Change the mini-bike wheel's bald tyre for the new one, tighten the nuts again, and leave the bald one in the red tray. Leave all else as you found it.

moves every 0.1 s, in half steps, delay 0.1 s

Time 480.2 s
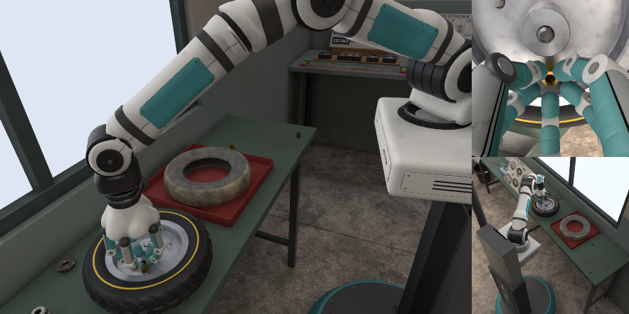C531 R442624370500600500557500418019t500482647i517494646m510514647r490514646l483494646e526511397

R504498501500462500500t500505500i496501500m497496500r503496500l504501500
R504498501498426499500
R502498501498408499500t500504500i496502500m497496500r503496500l505501500
R502498501500406500500t500502499i497501498m498497498r502497498l503501498
R502498501500406500500t500506497i492503496m495493496r505493496l508503496
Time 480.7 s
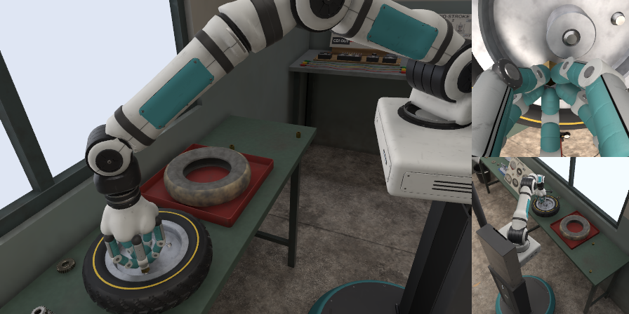C531 R442625370500600500591500459010t500487647i513496646m508511647r492510647l487495647e526511397

R502496501500412500500t500500499i500500501m500499500r500499500l500501500
R502498501499444502500t500502499i497501499m498497499r502497499l503501499
Rm498497498
R504496501500496500500l504501498
R504496501500500500500
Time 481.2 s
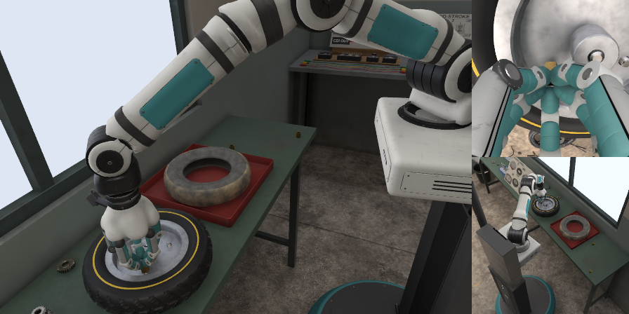C531 R441625369500600500600500509006t500488646i511496646m507509646r493509646l489496646e526511397

R502500501r502498498
R502508501
R504516501500508500500
R504512501500544500500
R504512501500584500500
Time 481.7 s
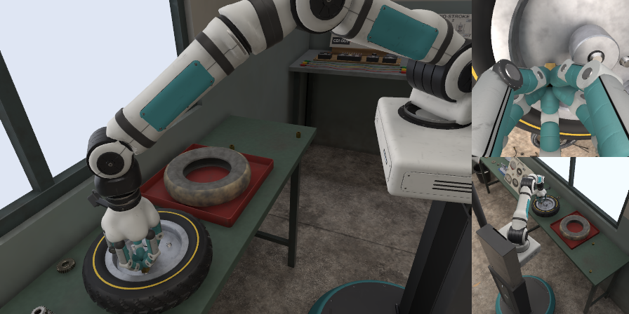C531 R441626369500600500600500503006t500489646i510496645m506508645r493508645l489496646e526512396

R504512501500604500500
R504512501500608500500
R504512501498608499500
R504512501498610499500
R504512500500610500500
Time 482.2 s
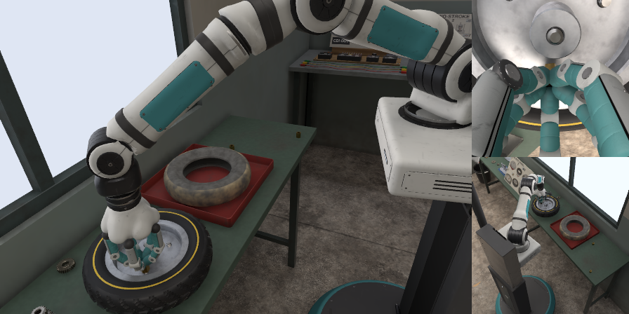C531 R441626370500600500561500421006t500488646i510496645m506508645r493509646l489496646e526512396

R504512500500608500500
R504510500500608500500
R502510501500610500500t500504498i496503498m497497498r504495497l506502497
R502510501500610500500i495503497m496496497r505494496l507503496
R504510501500608500500i496503498m497496498r504495497l506502497
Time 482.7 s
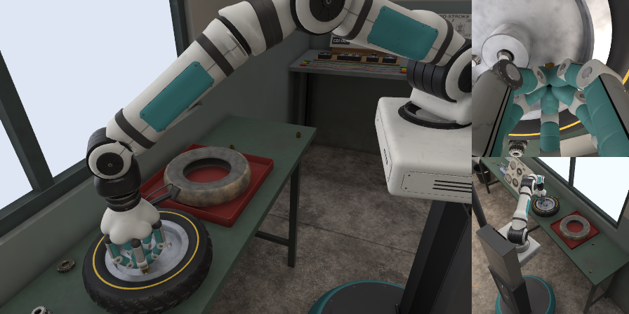C531 R441626369500600500467500406005t500489646i510495644m506507644r493508645l489496646e526512396

R504510501500608500500t500505498i495503498m496496498
R504510501500610500500t500505497i494503497m496495497r505494495l508503495
R504510501500610500500t500506497i493504496m495494496r506493495l509504495
R504510501500608500500t500507496i492504495m495493495r507492494l510504494
R504510501500608500500t500508496i491504495m494492495l511505493
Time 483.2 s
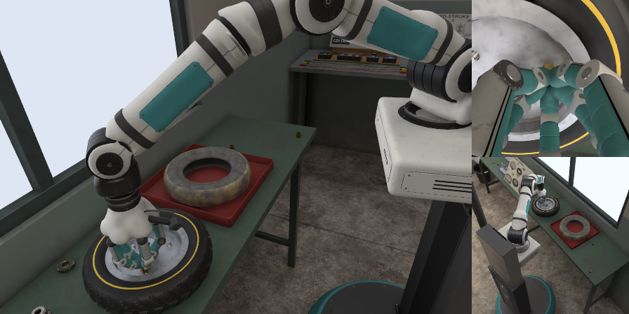C531 R441626369500600500403500476003t500489645i510496644m505506644r493508645l489496646e526513396

R504510500500610500500t500508495i490505494m493492494r508490492l512505492
R504510500500610500500t500508495i489505493m493491493l513505491
R504510500500608500500
R504508500500608500500i489504494r509490492l513505492
R504508500500608500500
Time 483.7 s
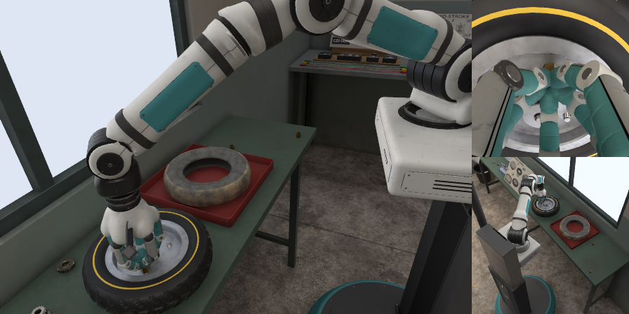C531 R441626370500600500427500568003t500490645i509496644m504506644r493507645l489496645e526513396

R504508500500610500500
R504508500500610500500
R504508500500608500500
R503508499500608500500
R503508499500610500500
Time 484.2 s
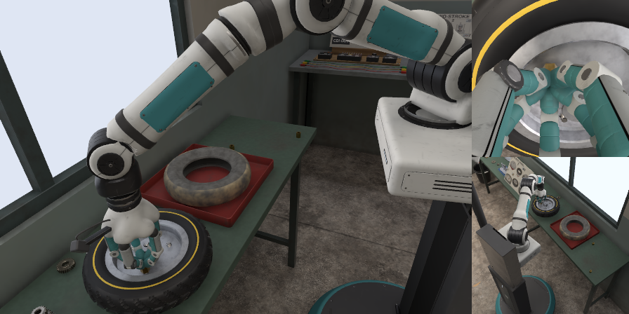C531 R442626370500600500517500599003t500490645i509497644m504507644r493508645l489496645e526512396

R502508501500610500500
R502508501500608500500
R502502501500580500500
R502494501500538500500
R502490501499484502500
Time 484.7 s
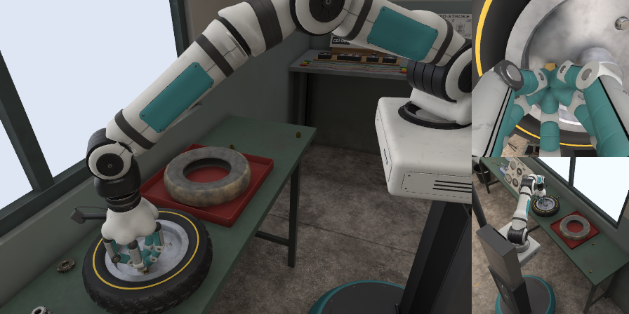C531 R442626369501600500585499553003t500490645i509497644m505507644r493508645l490497645e526513396

R504490501499432502500
R504492501500402500500t500505498i493503496m496494496r506493495l508503495
R504496501500394500500t500499500i500501500m499500500r501499499l501501499
R502498501500392500500
R501498503500392500500t500498501i503500502m501502502r498502501l498500501
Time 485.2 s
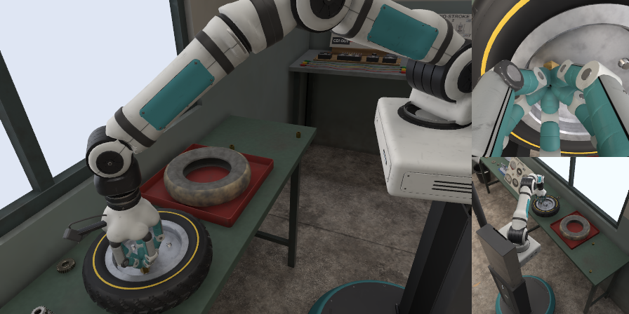C531 R442625369500600500530500595005t500489646i511496645m506508645r493509646l489496645e526511396

R504498501500392500500i502500501l499500501
R504498501498394499500m500501501
R502498501498394499500
R501498503500392500500i499501500
R503498503500392500500r501499500
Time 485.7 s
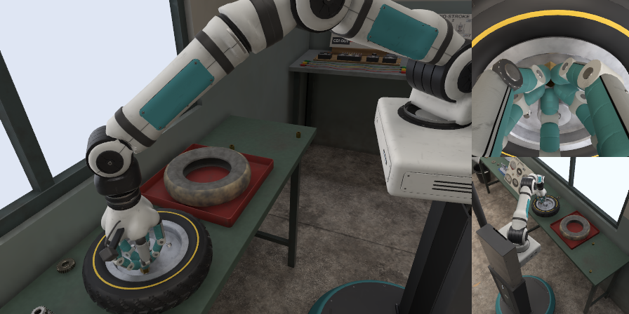C531 R441625369500600500437500577009t500487647i513496646m507510647r492510647l487496647e526511397

R504498501500392500500
R502498501500394500500t500501500i499500500m501500500l501501500
R502498501500394500500
R504498501500392500500
R504496501500392500500
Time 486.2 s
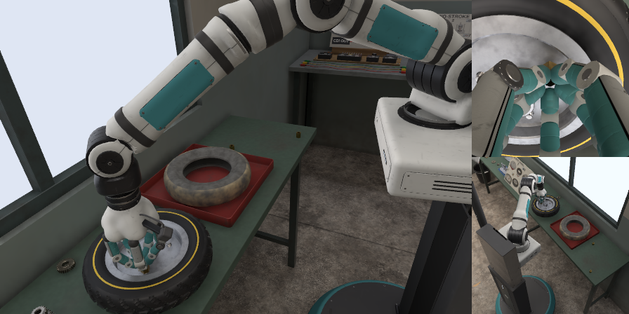C531 R442625369500600500401500489009t500488647i512496647m507510647r492510647l487496647e526511397

R502496501500392500500
R502498501500394500500
R502498501500394500500
R504498501500392500500
R503498503500392500500
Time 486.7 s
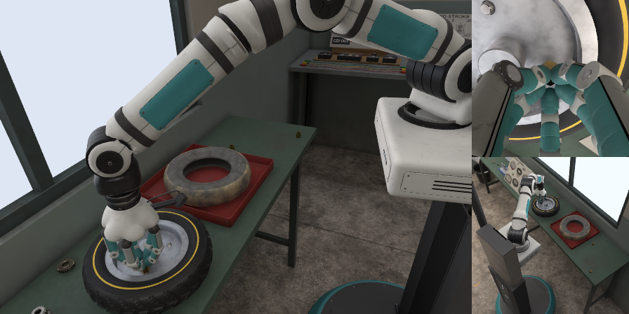C531 R441625369500600500455500411009t500488647i512496647m507510647r492510647l488496647e526511397

R501498503500392500500
R502496501500394500500
R504498501500394500500
R504496501500392500500
R502498501500392500500
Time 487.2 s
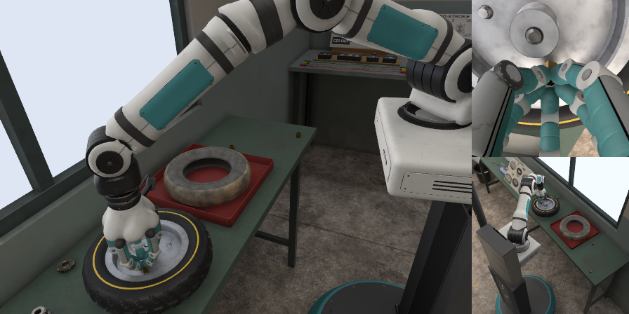C531 R442625369500600500550500413009t500488647i512496647m507510647r492510647l488496647e526511397

R502498501500392500500
R504498501500392500500
R504496501498394499500
R502496501498406499500
R501498503500446500500
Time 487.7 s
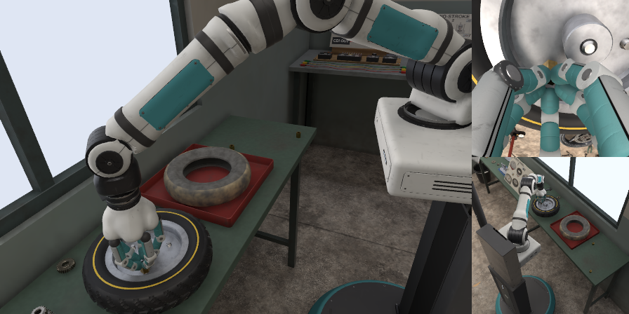C531 R442625369501600500600499494009t500488647i512496647m507510647r492510647l488496647e526511396

R501498503499482502500
hold
hold
R504508501
R504516501500508500500
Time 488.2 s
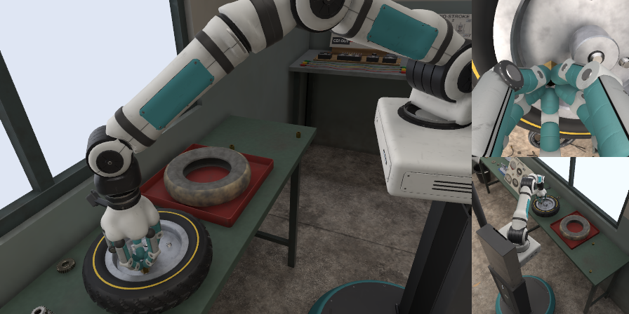C531 R441625369500600500600500509009t500488647i512496647m507510647r492510647l488496647e526511397

R504514501500544500500
R504510501500584500500
R502510501500604500500m499500500l501500499
R502510501501610498500i499501499r501499499l502500499
R504510501501610498500i498501499
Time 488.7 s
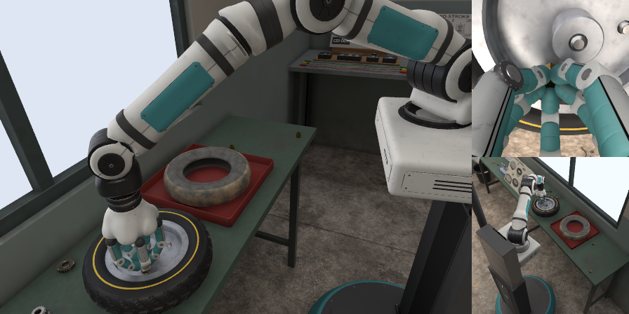C531 R441626369500600500587500451009t500488647i512496647m508510646r492510647l488496647e526512396

R504508501500608500500
R504508501500608500500r501499500
R504508501500610500500
R504508501500610500500i498502499l502501499
R504508501500608500500m498501500
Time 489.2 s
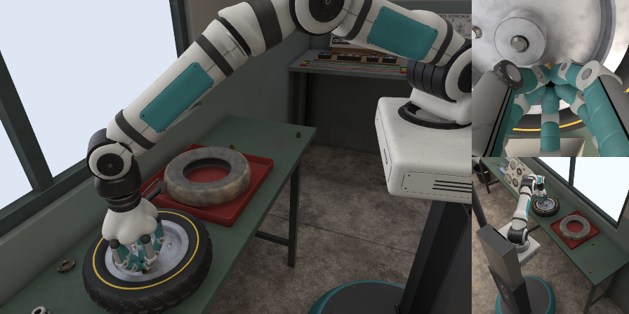C531 R441626369500600500506500400008t500487647i512495647m508509646r493510647l488496647e526513397

R504508501500608500500t500501499m498501501
R504508501500610500500i497502499
R504508501501610498500m498502501
R504508501501608498500t500502500m498502501l503501499
R504508501500608500500
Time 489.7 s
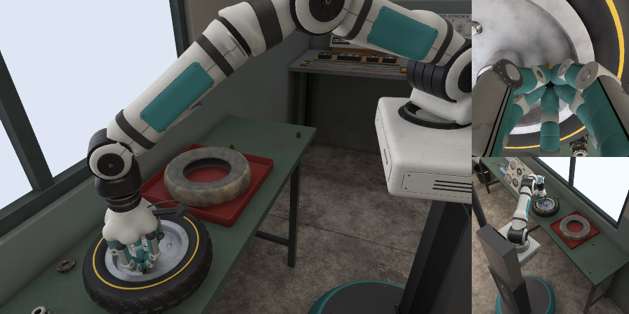C531 R441626369500600500420500441008t500487646i512496647m507509647r492509647l488496647e526512397

R506508502500608500500i498503499
R504508501500610500500l503502499
R504508501501610498500m498502500
R504508501500608500500t500501499l504502498
R504508501500608500500i499501499m498502500r502500499
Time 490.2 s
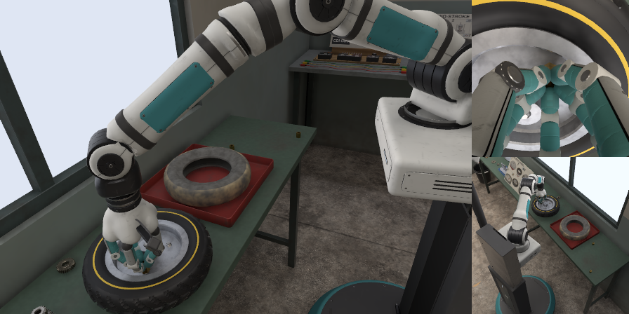C531 R441626369500600500406500535008t500488647i512496647m507509647r492510647l488496647e526513396

R504508500500610500500
R504508501500610500500t500501499l504501498
R504508501500608500500i499500499r502499499
R504508501500608500500t500499500
R504508501500608500500i499500500m499502500r503498499
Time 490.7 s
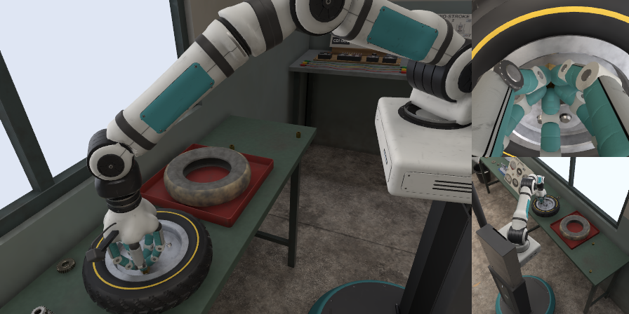C531 R441626369500600500478500597009t500488646i512496647m507510647r492511647l488497647e526513396

R504508501500610500500l504500498
R504508501500610500500
R504508501499608502500t500501500m498501500r502497499
R504508501499608502500m498500500
R504502501500582500500r501496499
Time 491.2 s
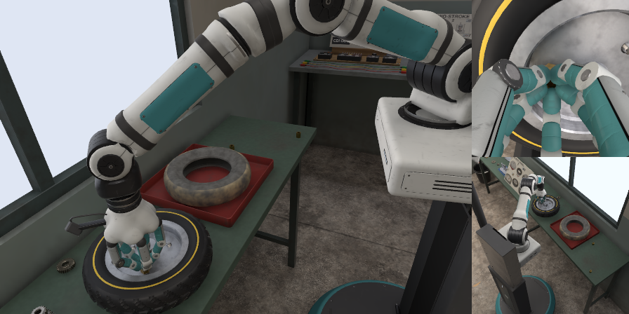C531 R441626369500600500569500572010t500487647i512496647m508511647r494511647l489497646e526513396

R504492501500538500500m499499500l503499499
R504490501500482500500i499501499l501500500
R504490501500432500500r501497499l499500500
R502494501500402500500r500500499l499500500
R502496501498394499500
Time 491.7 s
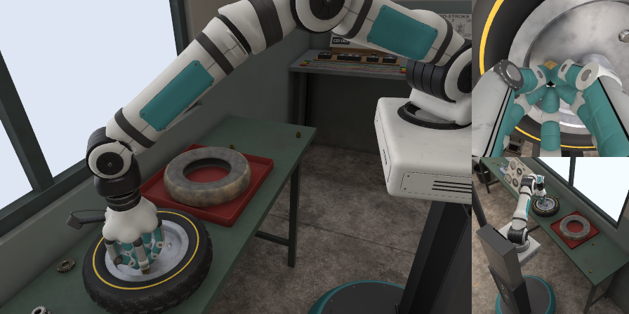C531 R442625369500600501565499576009t500488647i512496647m508511647r493509647l489496646e526512396

R504498501498394499500
R504498501500394500500
R502498501499392502500
R502498501500392500500
R503498503500392500500
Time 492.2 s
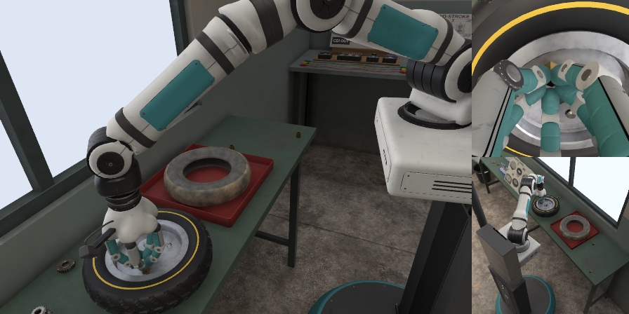C531 R442625369500600500472500596009t500488647i512496647m507511647r493510646l488496646e526511396

R504498501498392499500
R502496501498394499500
R501498503500394500500
R501498503500392500500
R504498501500392500500
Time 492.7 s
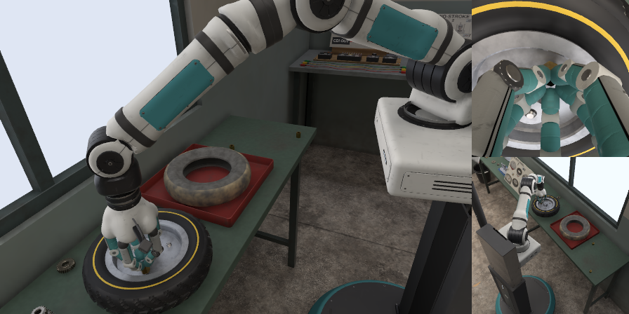C531 R442625369500600500404500529009t500488647i512496647m507511647r493510646l488496646e526511397

R504498501500392500500
R502498501500392500500
R502498501500394500500
R502498501500394500500
R504496501500392500500
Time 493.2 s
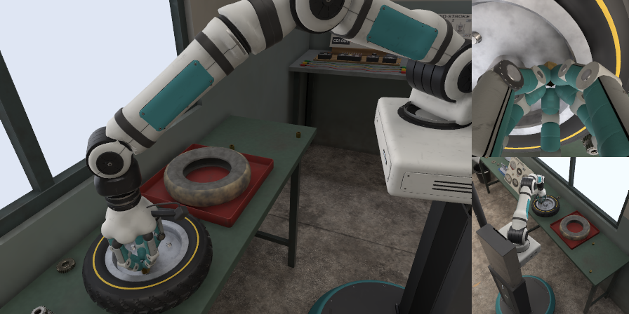C531 R442625369500600500423500436009t500488647i512496647m507511647r493510646l488496646e526512397

R504496501500392500500
R502496501500392500500
R502498501498394499500
R502498501498394499500
R503498503500392500500
